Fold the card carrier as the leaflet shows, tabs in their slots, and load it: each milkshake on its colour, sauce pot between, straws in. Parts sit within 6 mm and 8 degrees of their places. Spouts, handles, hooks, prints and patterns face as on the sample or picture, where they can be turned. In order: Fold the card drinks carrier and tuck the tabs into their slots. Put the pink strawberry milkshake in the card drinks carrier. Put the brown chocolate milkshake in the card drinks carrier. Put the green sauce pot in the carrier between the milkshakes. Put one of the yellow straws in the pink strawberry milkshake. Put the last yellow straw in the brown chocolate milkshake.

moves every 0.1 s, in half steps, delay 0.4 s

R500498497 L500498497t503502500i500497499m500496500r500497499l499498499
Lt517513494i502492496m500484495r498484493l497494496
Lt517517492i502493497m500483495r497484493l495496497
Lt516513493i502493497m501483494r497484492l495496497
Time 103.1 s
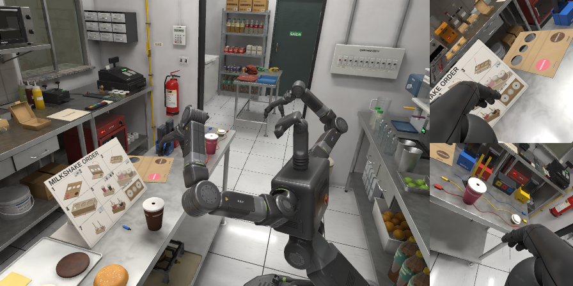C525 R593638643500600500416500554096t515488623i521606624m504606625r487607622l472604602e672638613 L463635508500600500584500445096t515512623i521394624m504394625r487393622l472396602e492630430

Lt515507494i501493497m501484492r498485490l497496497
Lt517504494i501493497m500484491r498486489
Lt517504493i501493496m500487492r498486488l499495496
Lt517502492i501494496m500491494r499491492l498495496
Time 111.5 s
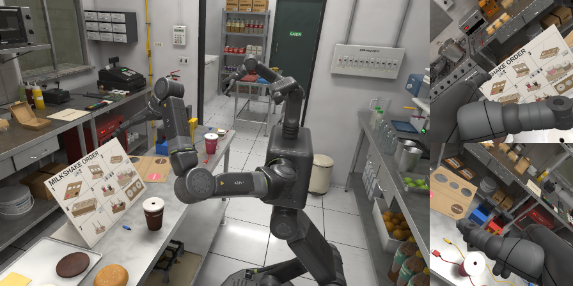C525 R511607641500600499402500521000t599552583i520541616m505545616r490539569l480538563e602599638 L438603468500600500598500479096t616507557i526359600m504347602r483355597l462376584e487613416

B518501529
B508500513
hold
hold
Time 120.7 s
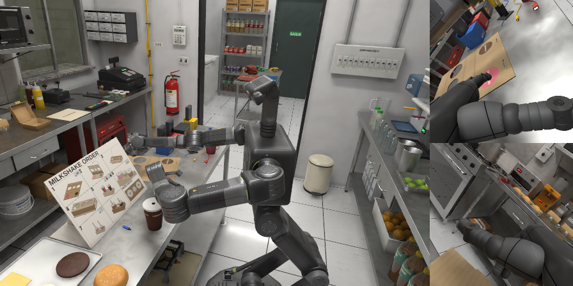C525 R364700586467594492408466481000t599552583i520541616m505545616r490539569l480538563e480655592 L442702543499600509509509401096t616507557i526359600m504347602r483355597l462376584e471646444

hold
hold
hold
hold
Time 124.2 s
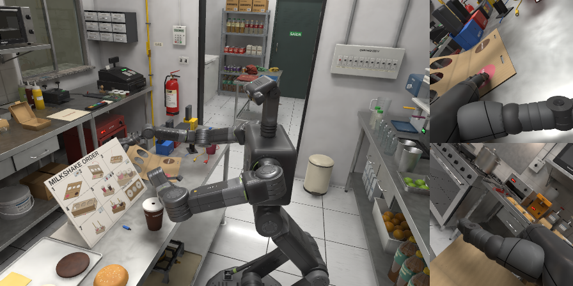C525 R378679586464593492409463480000t599552583i520539616m505545616r490539569l480538563e491658612 L441712553498599514508514401096t616507557i522357598m504344598r483355596l462376584e472653453

R565446493501510493500i501499498e522480533 Li507513512m501500500r499501502
R567450487502510491500i499493497 Li506513511m499499498r499500500
R571456482502510491500i499492498 Li504512511m496495493r500499498
R576462482500510490500i499493499 Li502510509m493495493r500497495
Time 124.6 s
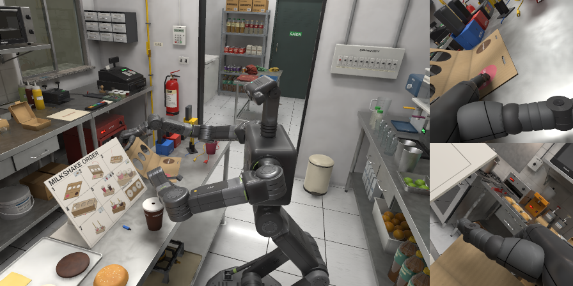C525 R389666586467594494407466483000t599552583i521547617m505545616r490539569l480538563e496655620 L441711553498599515509515401096t616507557i526359600m506346601r482357600l462376584e472653453

R576470482500510490500i499493498 Li499510509m492495493r501497495
R565478486501510493500i497494498 Li495509509m499501501r501499498
R548484488499508494500i499496498 L505514494490500500500i493511511m503503505r501501502
R526492493i500499498 Li492512512m504502503r500502503
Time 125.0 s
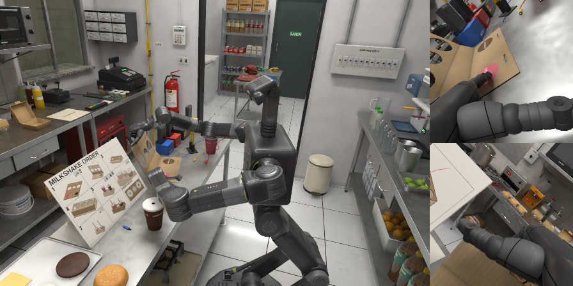C525 R403658583472596497405472490000t599552583i521541616m505545616r490539569l480538563e500652625 L440712553498599514510514402096t616507557i530358598m503342596r482355597l462376584e472653452

R509496495i501506501 Li492512512m506500500
R500498497501500498500i500507502 Li493513512m507500500r500501502
R500498497i500507501 Li494511511m506502502r500502503
Ri499504500 Li496510510m501503503r500503504
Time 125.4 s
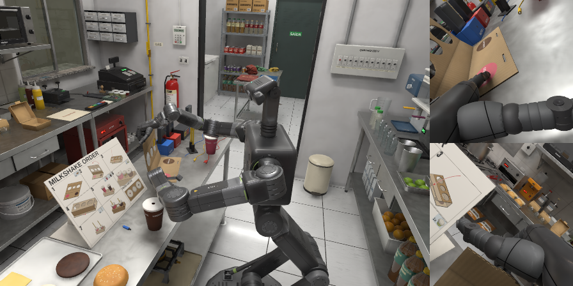C525 R413655581475597498403475495000t599552583i520537615m505545616r490539569l480538563e503651628 L441712553498599514510514402096t616507557i526357597m502343597r483354596l462376584e472653452

Ri500499498 Li498509509m496503504r500504504
Ri500495498m501498499 L502514494488494498500i500506507m492507508r500504504
Ri500493498m501497498 L509514495488486498500i502505506m490509510
Ri500493499m500497497 L517516495488478498500i503505505m489509509
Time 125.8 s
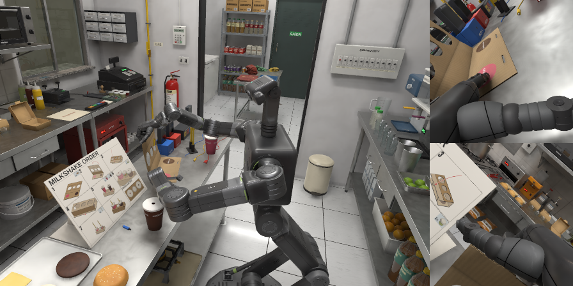C525 R413655581476597499403476495000t599552583i520547617m504545617r490539569l480538563e502651627 L441712553498599514509514401096t616507557i524357598m509344598r482355597l462376584e472653452

Ri500493499m500499499 L522516498490474497500i504501501m491510510r500503502
Ri500493499m500501501 L524518499490476497500i504497496m496510510r500501501
Ri500495498 L521518499488480496500i504495494m502510510r501500500
Ri500498497 L515516497488486496500i502496494m508510511r501499499e496488512
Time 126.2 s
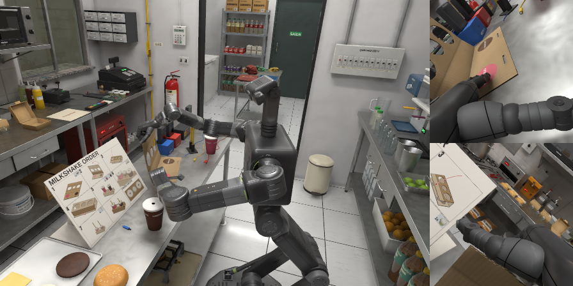C525 R413655581476597499403476495000t599552583i520541616m505543615r490539569l480538563e502651627 L442711553497599514516514402096t615507557i526358599m501345600r482356599l462376584e472651451

Ri501506501 L509514495490492497500i499496494m512512512r502499500
Ri501507501 Li497504504m513514514r502501502
Ri502507501 Li497506508m513514514r500502503
Ri501505500 Lm511514513r499504504
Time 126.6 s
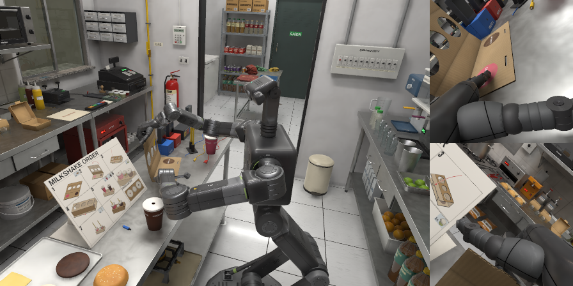C525 R413655581476597499403476495000t599552583i520537615m505544616r490539569l480538563e502651627 L445712554495599514529514405096t616507557i530354594m500345599r482355597l462376584e471649451

Ri500500499 Li498505506m507514514r496503502
R504498498t494492510i501516506m499520507r500500498l499501498 Li497508508m503514514r494500499
R517498498t475478528i502532509m501541509l499500498 Li496509508m499514513r494500499
R534498496501502498500t450469537i502532507m501540507l500500498 Li496509509m497512512r498499499
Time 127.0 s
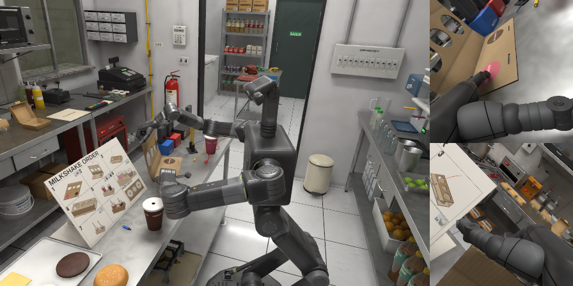C525 R413655581476597499403476495000t599552583i522546617m505545617r490539569l480538563e502651627 L445712554495599514531515406096t616507557i527357597m508345600r484355598l462376584e471649450

R552496496501504496500t424472528i501526501m501519501r500501499l501501499 Li496510509m495511511r502500500
R565496493499504494500t443483513i500515499m500500499l501501499 L508518491i498510510m496511511r504500500
R572498494499504494500i500508499l500501499e533490526 Li500511509m497511510
R573498495499504494500t493497499i500497500m500494500 Li504509508m499510509
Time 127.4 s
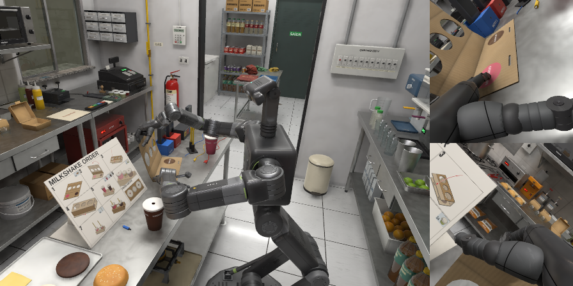C525 R416655581476597499403476495034t573530611i523577626m506581626r490539567l479538561e504651629 L445711555495599515531515406096t616507557i525359600m505347602r478355597l462376584e471649450

R573498495501504493500t497499500i500491501 Li507507506m502509508
R573500495501504493500i500491501m501495500 Li509507506m503507507
R571506495500502490500i500494500m501495500l500499500 Li509508506m504507507
R571510495500502487500 Li508508507m503507508l499501501
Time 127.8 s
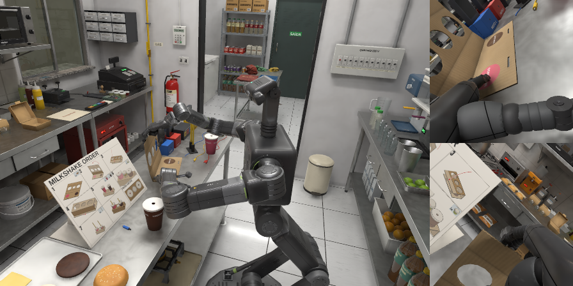C525 R429655581479598499402479498058t517514624i524590625m506584625r490540566l479540559e510650633 L446711555495599515530516406096t615507557i523360601m502348603r482356597l462376584e471649451

R568516495499500482500 Li505509508m502505507l496502502
R564522497500500477500 Li502507507l492503502
R555524498500500472500m499497500 Li499506507m501506507l492503502
R547526499500500464500 Li497505506m502503504l491501500
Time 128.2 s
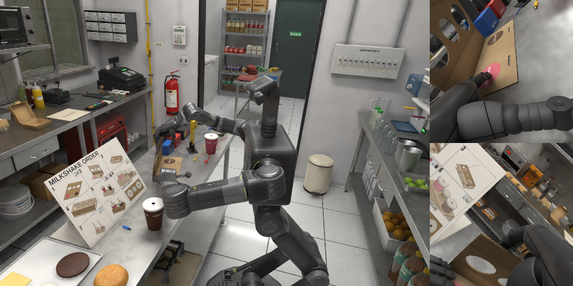C525 R444656580485599500401485501052t515513625i524581625m507580625r490540566l478539559e515648637 L445711554495599514531515406096t615507557i529359600m505346601r482356597l464376584e471649450

R540528498500500462500m499498500 Li496507507m504498498l491499498
R532530498500500462500 Li497505505m507495493l490498497
R522530498499500466500m500499499e488492496 Li500501501m508495493l490497495
R514524498500500472500m500500499e490484497 Li506496496m505496493l489495492
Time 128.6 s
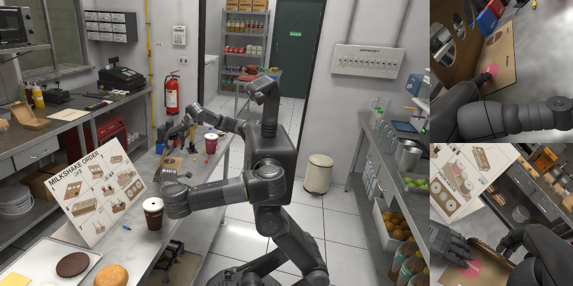C525 R456661580503600500400503501051t515513625i524580625m506579625r490540566l478539559e517647639 L446711554495599514530515406096t615507557i526358599m502346601r482356597l464379587e471649450

R508514499501500483500e496486502 Li513496495m498499499r501501503l489495491
Rm500501501 Li513496494m495504506r502504506l493495492
Rm500502501 Li513499497m495506509r500505507l502498497
R501496498500500500500 Li506502502m493507510r498511512l508501503
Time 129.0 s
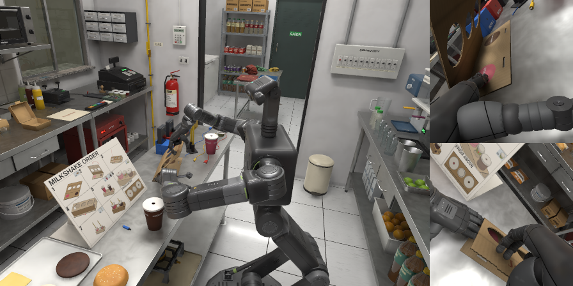C525 R462666580526597500403526501051t515513625i524580625m506578624r490540566l478539559e515646638 L446712554495599513530514406096t615507557i522355595m510341594r482353595l458378586e471649451

Li495505507m491506508r497508509l509503505
R503502497500502497500 Li490505508m490506507r497505505l508504506
R511510496499504492500m501501500e502496501 Li491505507m493504505r496504503l510504506
R519516495500508484500m501501501e500490500 Li489508508m497501500r496502502l511502504
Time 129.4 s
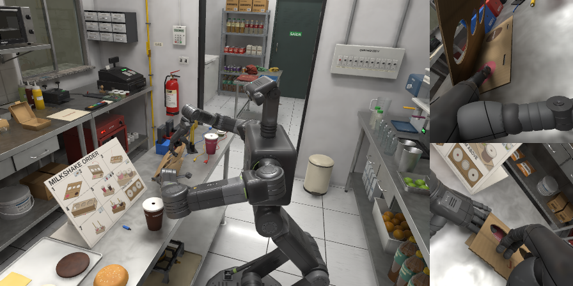C525 R463667580529596500404529500052t515513625i524580625m506580625r490540566l478539559e515645638 L446712554495599513530513406096t615507557i537353591m506342596r483353596l455374580e471649451

R526522493499510479500e500486503 Li489507507m501497496r498503503l512502503
R525528492499508476500e499486502 Li489508508m505495493r499503503l512502504
R515536494499506476500e496494499 Li492512511m509495493r498503502l511503504
R505534497498502480500 Li496513512m506499499l511504506
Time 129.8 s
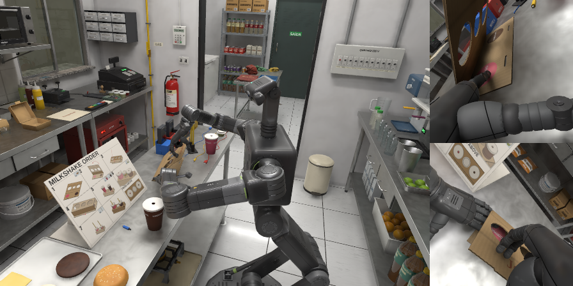C525 R465669579534594499406534503052t515513625i524580625m507581625r490540566l478539559e515644638 L446712554495599513530514406096t615507557i527356597m500344598r481355597l459377584e471649451

R497534497m500498499 Li500513512m500504505r496504503
R496524499499500494500 Li504513513m497505507l509501501
Li506513512m497505507r495502502l506496495
Rm499502501 Li507513512r493501501l504495494
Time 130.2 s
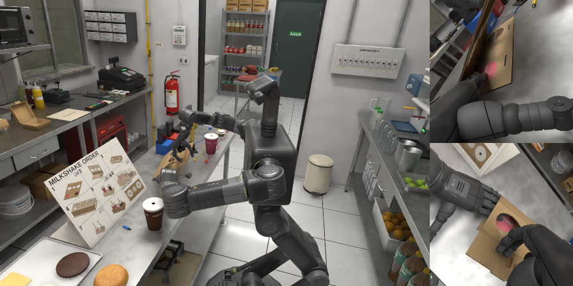C525 R468675578548588496413548507052t515513625i524580625m507580626r490540566l478539559e514643638 L446712554495599514531515406096t615507557i522356597m508340593r483355597l461376584e471649451

Ri500503501 Li507514512m498505506r492502503l502496494
Ri500504501 Li507514512m497502502r492503503l500496494
Li507514512m496500500r493502502l497497495
Lm496502501r497499498l494497495
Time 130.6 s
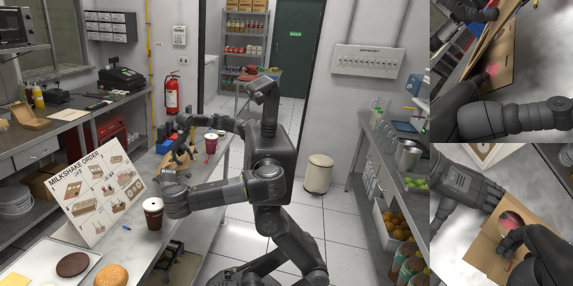C525 R468678578550586496414551507050t515513625i524578625m507579625r490540566l478539559e514644637 L445712554495599514531515406096t615507557i526357598m505344599r483355598l462375584e471649450

R498500499 Li505513511m496501501r501495494l493498495
R490504500i500503500 Li504512511m499501500r505495493l498499499
R482508501m501501500 Li503511511m501504504r508495493l503501502
R473512502i501504500 Li502511511m502505506r509495493l505502504
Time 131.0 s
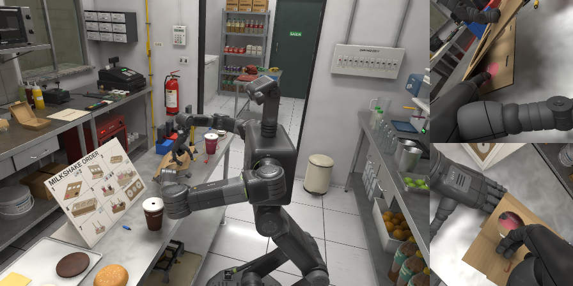C525 R468678578550586496414550507051t515513625i524579626m506580626r490540566l478539559e514644637 L446712554495599514531515406096t615507557i527358599m503344599r478356599l460373580e471649450

R469516501m501502500 Li500513512m503509509r501497495l504503505
R468522502m500502500 Li499513512m503511512r496500499
R469524501m500502500 Li499513512m504512513r492503503l501501501
R473522502i500505500 Li498513512m505511512r489507506l500499499
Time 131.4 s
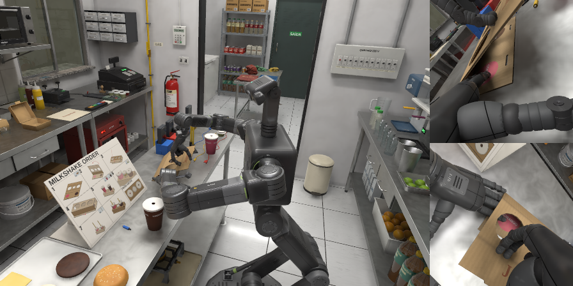C525 R465679579550586496414550507051t515513625i523579625m506580625r490540566l478539559e512645636 L445712554496599514531515406096t615507557i528357597m503344598r487352594l460374581e471649450

R477516500i500499500 Li499513512m505511512r488507506l497497495
R486510502i499497500m500499500 Li499513511m506512512r488505504l497497495
Rt500503499 Li501513511m507512512r490502502
Li502512511m508509509r494501501l500496495
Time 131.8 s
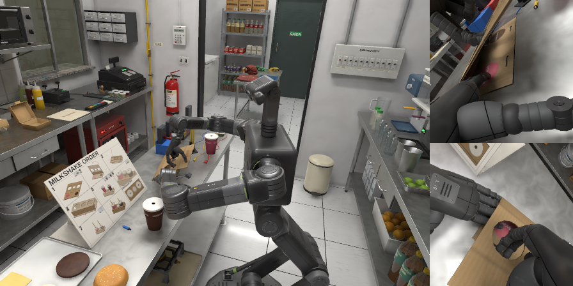C525 R459683579551586496414551506056t515512625i524583625m507581625r490540566l478539559e509647634 L446711554495599515531515406096t615507557i526359599m503346601r483356598l461377585e471649450

Rt500504499 Li504511510m508507507r499497497l501496495
Rt500504500 Li505510509m508504504r505494493l503496494
R503504497t500506500i500495500m500495500 Li505509508m506502501r508491490l502498497
R508512496500500497500 Li504508507m503500499r510492489l501501501
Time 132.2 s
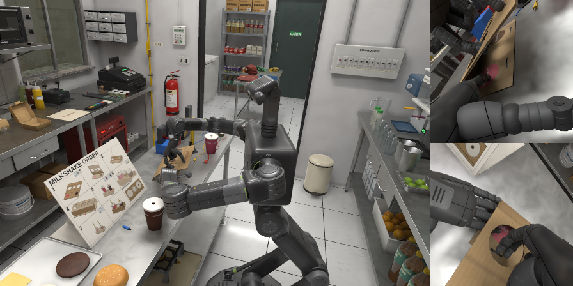C525 R457685580550586496414551507054t515511624i523580626m507581625r490540566l478539559e509648633 L446711555494599515531516406096t615507557i525360601m504348603r477359601l458376583e471649450

R515516497499500494500t500505500i500495500m500495500 Li502507507m499500499r507493489l500501501
R522514498t501505500i500495500m500495500 Li499508508m495503503r501496493
R528508497 Li497510510m492507508r492498498
R531504497t500504500 Li496511511m491510512r487502503
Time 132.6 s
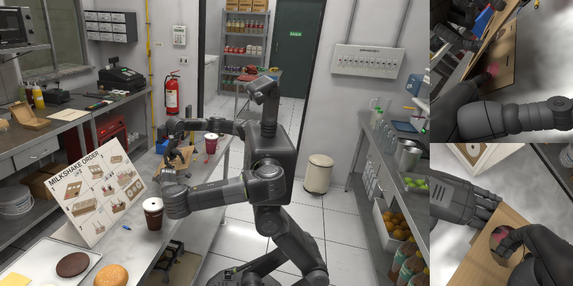C525 R457686579551586496414551506048t514514624i523577626m507577625r490540566l478539559e509648633 L445712554495599514532515406096t615507557i529358598m508345599r487353595l461374581e471649450

R531502497t500499500 Li497512513m491509511r488506508l499498497
R528502497t500506499i500496499m500496499r500500499 Li500513512m494511512r488509510l499496495
R520502498t501514498i499490498m499492498r500500497l501501498 Li503513512m497512513r491510509l500496495
Rt502523495i499483497m499489497 Li506510510m500508509r497507506
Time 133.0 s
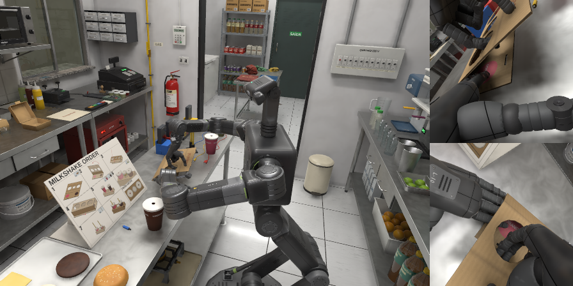C525 R462688579553585496415553506038t515519624i523572626m507572625r490540566l478539559e511649635 L446712554496599514530515406096t615507557i525356597m503344598r484352593l461377585e471649450

R508500496t501520495i499484497r500500497l501501497 Li508513512m502506507r503500500l501496495
Rt501511497i499487498m500495498r500500497 Li508513511m503502502r508498497
Rt500501500i499491499m500499500r500500497l501500498 Li507510509m502499499r510496495l501501502
Rt500496501i499494499m500502500r500500497l500500498 Li503510509m498498497r508496493
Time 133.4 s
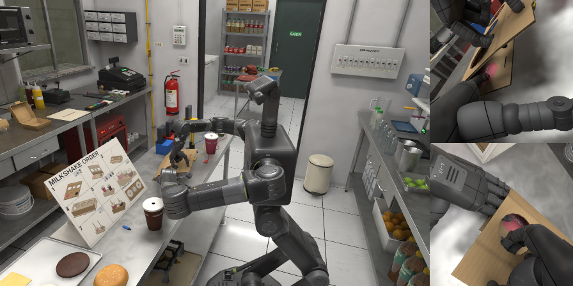C525 R465688579553585495415553507029t515527623i524574625m506568624r490540564l479539558e514648636 L446712555495599515529516406096t615507557i525358599m503346601r477358600l460374582e471649450

Rt500498501m500501500l500500498 Li497511510m495498497r503495493l501502503
R501496498503500512500t501510497i499487497m500494497r500501498l500501498 Li490512512m493496494r495496495
R501496498503502525500t503526490i498481495m500487495r500501498 Li487512512m491496493r487497497
R500496497502504535500t503529488i498479494m499487494r500501498l500501498 Li487512512m494496493r487501501
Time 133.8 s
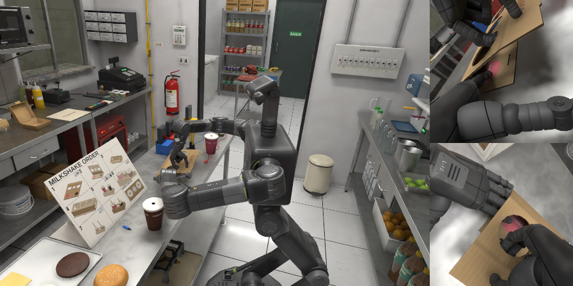C525 R465688579553584495416554507023t516531622i523572625m506566624r490540561l479540555e513649636 L446712554495599514530515406096t615507557i533357597m507343598r489355597l461374582e471649450

R498494499503506541500t503530487i498476493m499484494r500501498 Li487512512m502501502r488504505
R496492499505504545500t503525490i498476493m499484494 Li489512512m505503504r492507508
R497494497505504548500t503520492r500501499l500501499 Li493511511m505504506r498508509
R497496497505502548500t503514495i498483495m500490496r499501499 Li497507507m503505506r506508510l500500499
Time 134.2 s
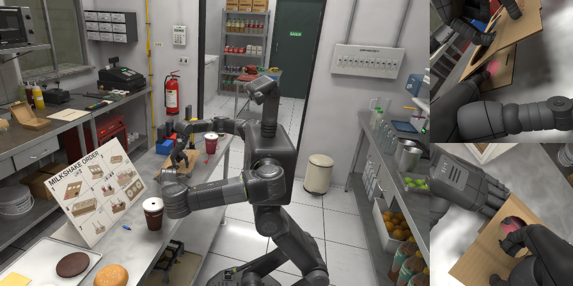C525 R465689579543590496410543509017t515535621i523570625m506564623r490541558l479541553e517648638 L447712555496599514529515405096t615507557i526355596m498340593r480352593l461375584e471649451

R500496497504500547500t502506499i498488497m500495498 Li501503504m503506507r513504505l497497495
R500496497504500547500t502499501i499491498m500498499r500501499 Li504499499m503507508r513501501l496497495
R500498497505500548500t501493503i499493499m499499500 Li505495494m502509509r512495493l498497495
R500498497505500545500t501492503i499494499m499499500 Li504496494m499510510r511495493l501498498
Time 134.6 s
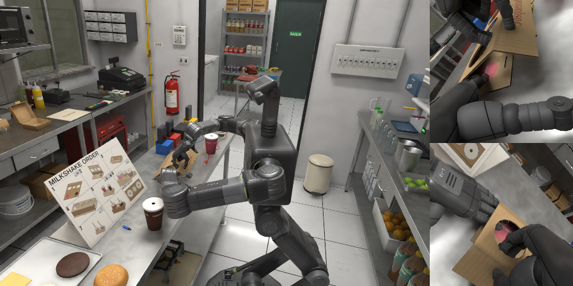C525 R464690579517598499402518513009t515539620i524566625m506561623r490542557l478542551e524648641 L447712555495599514528515405096t615507557i523358598m503344599r476356598l462377585e471649451

R500498497504498537500t501495502i499495499m500499499 Li502496494m496512512r506495493
R500500497502498522500i500497499r500500501l501499501 Li500496495m493513514r496496494l501500500
Rt502501500m500495497r500499502 Li497496494m490513514r491498498l501502502
Rt502509499i500496499m499492497r500499501 Li496500500m489514514r492501501l501502503
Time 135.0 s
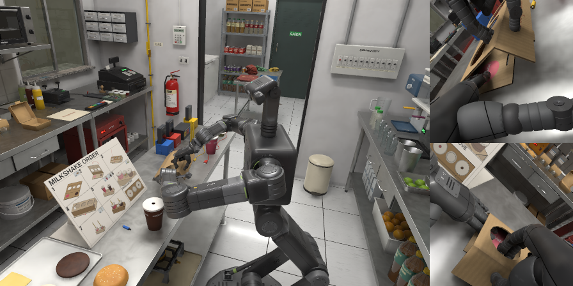C525 R462690579489599502401489513021t515530623i524567626m506566626r490543556l478542551e531647644 L446712554495599513530514406096t615507557i529354595m508344598r490353595l459375583e471649451

Rt503516496i499493498m499490495 Li497507509m490514514r495501501
Rt503521494i499490497m499488494r499501499 Li499508510r498501501l501501501
R498502499500502497500t501510498i499495499m500493498 Li500506507m494513514r498497496l501500500
R498508499497502488500t500498500i500501500m500500501r500500501 Li501510511m496513514r497496493l501500500
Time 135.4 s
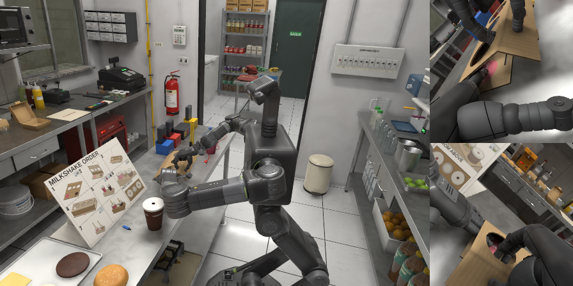C525 R462690579480598502403480512027t515525624i524568626m507567626r490542557l479541552e534647645 L447712554495599513529514405096t615507557i527351590m504343598r484351593l461376584e471649451

R497514497496502479500t500497500m500501500r501499501 Li502512512m498513514
R494518498497502475500t500497500i500502500m500502500e477500494 Li502513513m500512513r500500499l500501500
R494518498498502480500 Li502513512m501510511r501500500
Rm500501500 Li501513512m501508508r501500500
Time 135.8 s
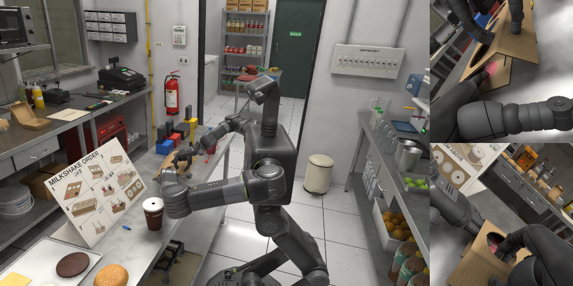C525 R462691579484599502402484513026t515526624i523568626m507568626r490543557l479541552e533648644 L447712555495599514529515405096t615507557i526356596m502344599r481351593l462376584e471649451

R500506500500500497500 Li500513512m500506506
Rt501499501 Li498513512m499505505r500499499
Li495513512m497506507
Rt501498501i500496500m500495499r499498508l500498508 Li493512512m495508509r500500499
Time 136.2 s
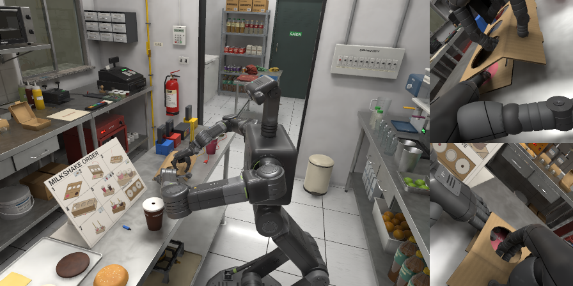C525 R462693579496600500401496514031t514524623i523570626m507570626r491542558l479541552e529648643 L446712555495599514530515406096t615507557i528357598m506345600r482353595l462377585e471649451

R501502498t500499500i500494499m500493499 Li492512512m494509510r500501501
R503500497i500493499 Li492513512m494508509r501502503
R503498497502500501500i500499500m500495500 Li492512511
R503496497502500504500t501506499i500497499m499497499 Li494511511m497506507
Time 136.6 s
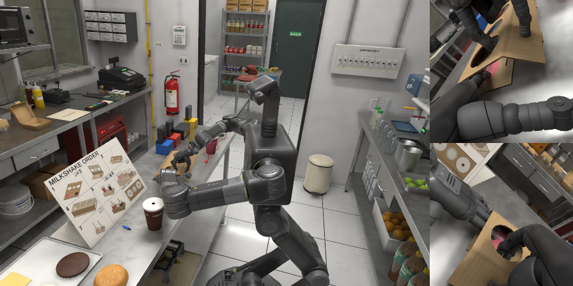C525 R462693579496600500401496514032t515522624i523569626m507569626r490541560l479540554e529648643 L446712555496599514530515406096t615507557i527357597m505344599r482353595l462377584e471649450

R500496497501500506500t502522495i499489497m499491496r500501498l501500498 Li496512512m500504505r500499499
R498496499501500506500t504535488i498481494m499484492r500500497 Li499511511m502502502r500496494
R494496498501500506500t505538485i497479492m499482491l501500497 Li502505506m503499499
R491496498502500507500t504535485i497478491m499484492r500500497l501500497 Li504500500m504497495r500498497
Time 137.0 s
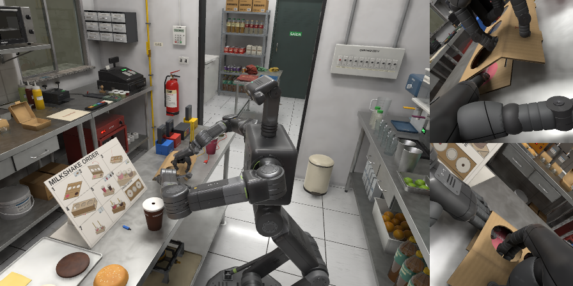C525 R462693579495600500401495514029t515522624i524567626m507564626r490540566l478539560e529648643 L447712555496599515529515406096t615507557i524357598m502345600r482354597l462377584e471649450

R491496498502500507500i497480492m499488495r500500497 Li505496496m504497496r500499498
R494494498502500507500t504527488i497483494m500492498r500500497l500500498 Li504496494m502496493r500499499
R494494498501500506500t504526488m500492498r500501497l500500498 Li501497496m499495493r499497496
R494496498499498507500t504528487i498485495m500491497l500501498 Li497504504m496496493r497496493
